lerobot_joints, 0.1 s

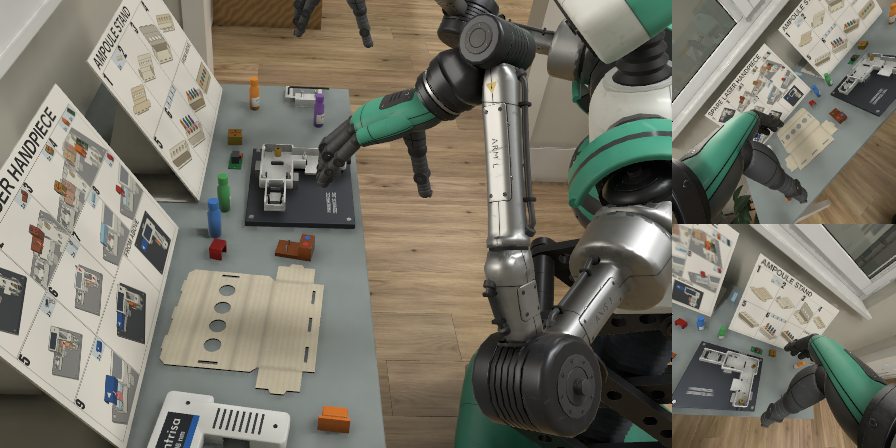R joints 104 21 -44 97 49 -115 50, 591 -74 283, 0 0 -100, 100 0 0, 96, tips 15 -12 123, 21 106 124, 4 106 125, -13 107 122, -28 104 102. L joints 74 66 -5 132 81 -115 44, 435 282 268, 0 0 -100, -100 0 0, 96, tips 15 12 123, 21 -106 124, 4 -106 125, -13 -107 122, -28 -104 102. Torso joints 90. Base. Camera 336 934 723, 17 -76 -63, -96 -27 6
{"right_j1.pos": 104.1, "right_j2.pos": 21.0, "right_j3.pos": -44.3, "right_j4.pos": 97.2, "right_j5.pos": 49.1, "right_j6.pos": -115.2, "right_j7.pos": 49.8, "right_grip.pos": 100, "right_thumb_x.pos": 14.9, "right_thumb_y.pos": -12.0, "right_thumb_z.pos": 123.1, "right_index_x.pos": 21.1, "right_index_y.pos": 105.6, "right_index_z.pos": 124.2, "right_middle_x.pos": 3.9, "right_middle_y.pos": 106.3, "right_middle_z.pos": 125.3, "right_ring_x.pos": -12.6, "right_ring_y.pos": 106.7, "right_ring_z.pos": 121.6, "right_little_x.pos": -28.2, "right_little_y.pos": 104.3, "right_little_z.pos": 102.2, "left_j1.pos": 74.1, "left_j2.pos": 65.9, "left_j3.pos": -4.5, "left_j4.pos": 132.0, "left_j5.pos": 80.7, "left_j6.pos": -115.0, "left_j7.pos": 44.5, "left_grip.pos": 100, "left_thumb_x.pos": 15.1, "left_thumb_y.pos": 12.0, "left_thumb_z.pos": 123.1, "left_index_x.pos": 21.1, "left_index_y.pos": -105.7, "left_index_z.pos": 124.2, "left_middle_x.pos": 4.0, "left_middle_y.pos": -106.2, "left_middle_z.pos": 125.3, "left_ring_x.pos": -12.5, "left_ring_y.pos": -106.9, "left_ring_z.pos": 121.5, "left_little_x.pos": -28.1, "left_little_y.pos": -104.4, "left_little_z.pos": 102.2, "t1.pos": 90.3, "forward.pos": 0.0, "left.pos": 0.0, "turn_left.pos": 0.0}

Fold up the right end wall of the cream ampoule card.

{"right_j1.pos": 104.2, "right_j2.pos": 20.9, "right_j3.pos": -44.4, "right_j4.pos": 97.1, "right_j5.pos": 49.1, "right_j6.pos": -115.2, "right_j7.pos": 49.9, "right_grip.pos": 100, "right_thumb_x.pos": 14.9, "right_thumb_y.pos": -12.0, "right_thumb_z.pos": 123.1, "right_index_x.pos": 21.1, "right_index_y.pos": 105.6, "right_index_z.pos": 124.2, "right_middle_x.pos": 3.9, "right_middle_y.pos": 106.3, "right_middle_z.pos": 125.3, "right_ring_x.pos": -12.6, "right_ring_y.pos": 106.7, "right_ring_z.pos": 121.6, "right_little_x.pos": -28.2, "right_little_y.pos": 104.3, "right_little_z.pos": 102.2, "left_j1.pos": 73.8, "left_j2.pos": 66.0, "left_j3.pos": -4.1, "left_j4.pos": 132.0, "left_j5.pos": 80.8, "left_j6.pos": -114.9, "left_j7.pos": 44.4, "left_grip.pos": 100, "left_thumb_x.pos": 15.1, "left_thumb_y.pos": 12.0, "left_thumb_z.pos": 123.1, "left_index_x.pos": 21.1, "left_index_y.pos": -105.7, "left_index_z.pos": 124.2, "left_middle_x.pos": 4.0, "left_middle_y.pos": -106.2, "left_middle_z.pos": 125.3, "left_ring_x.pos": -12.5, "left_ring_y.pos": -106.9, "left_ring_z.pos": 121.5, "left_little_x.pos": -28.1, "left_little_y.pos": -104.4, "left_little_z.pos": 102.2, "t1.pos": 90.2, "forward.pos": -3.6, "left.pos": 48.1, "turn_left.pos": -0.1}
